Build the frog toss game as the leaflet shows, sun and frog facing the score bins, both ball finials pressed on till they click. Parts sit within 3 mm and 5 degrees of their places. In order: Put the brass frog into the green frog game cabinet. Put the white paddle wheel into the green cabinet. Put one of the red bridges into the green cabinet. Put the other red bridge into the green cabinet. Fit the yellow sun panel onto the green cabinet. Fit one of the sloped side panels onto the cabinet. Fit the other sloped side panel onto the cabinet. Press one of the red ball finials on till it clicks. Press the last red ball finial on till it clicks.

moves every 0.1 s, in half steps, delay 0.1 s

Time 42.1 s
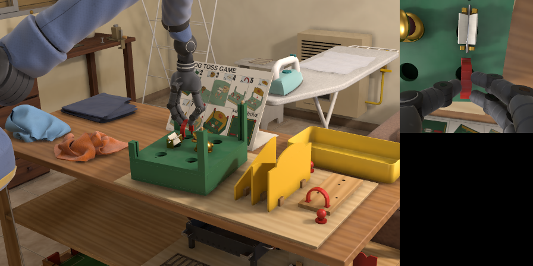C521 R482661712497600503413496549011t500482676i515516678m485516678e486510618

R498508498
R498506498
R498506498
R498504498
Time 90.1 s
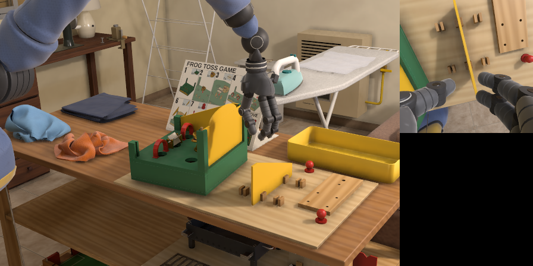C521 R537646636503600495565494425032t500472677i515526678m485526678e471487579

R504556473500466500500e538546480
R502542486500486498500
R497522496
hold
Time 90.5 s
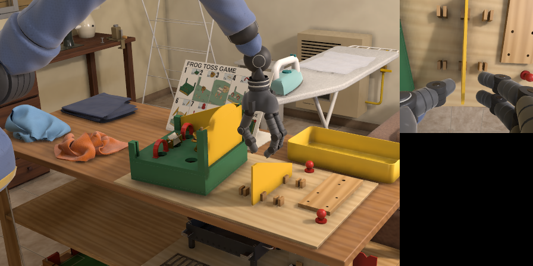C521 R539657632504600496580494441032t500472677i515526678m485526678e476493575

R496496499
hold
hold
hold
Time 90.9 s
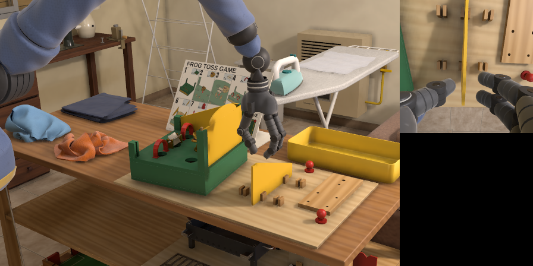C521 R538657632505600496580494440032t500472677i515526678m485526678e476494575

hold
R498498500
hold
hold
hold
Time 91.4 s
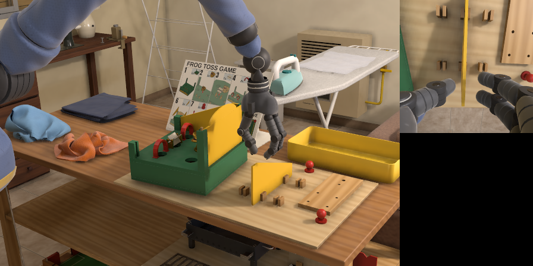C521 R539658632505600496580494440032t500472677i515526678m485526678e477494575

R496514499502500502500t500505500i500495500m500496500
R496532499
R498546498t500505500i500495500m500496500
R498546500502500500500t500501500i500499500m500499500
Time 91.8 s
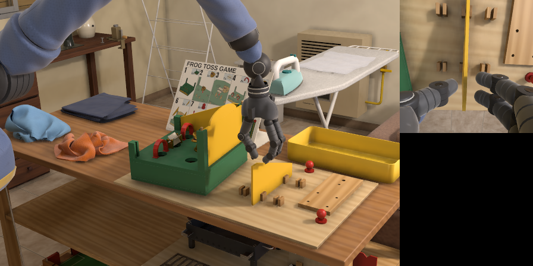C521 R538662632504600497580495440024t500476677i515522678m485523678e479497575

R496540501t500506498i500496499m500496499
R496526501t500502500i500498500m500497500
R496510501t500504499i500497499m500497499
Rt500499501i500500501m500500501
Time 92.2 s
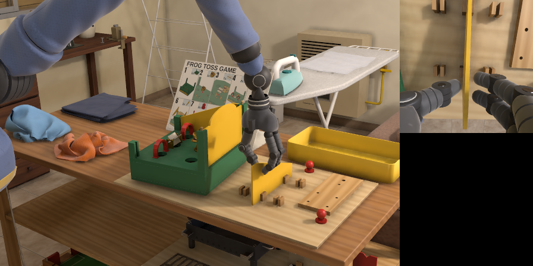C521 R538671632504600498580496440017t500480676i515519678m485520677e483502576

R498496498
Rm500500501
Rt500503500i500496500m500496500
Rt500505500i500494500m500494500
Rt500505500i500494500m500494500
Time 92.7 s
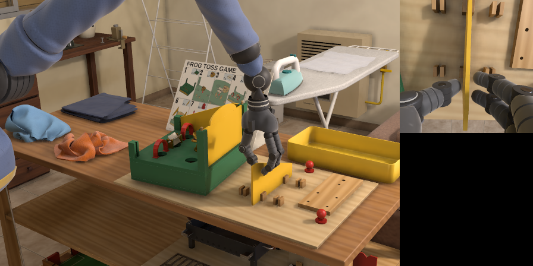C521 R538671632504600498580496440014t500481676i515518679m485518678e483503576

Rt500505500i500494500m500494500
Rt500505500i500494499m500494499
Rt500505500i500494499m500494499
Rt500505498i500495498m500496498
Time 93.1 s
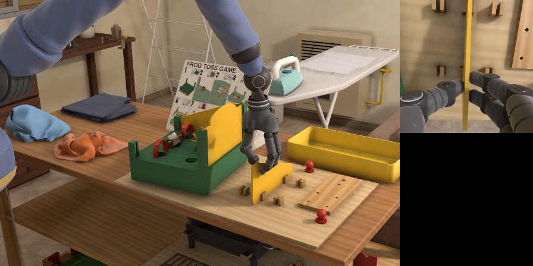C521 R538671632504600498580496440003t500486677i515512679m485512678e483503576

Rt500515493i500488495m500489495
Rt500524486i500480490m500481491
Rt500527485i500478489m500479490
Ri500478489m500478490
hold
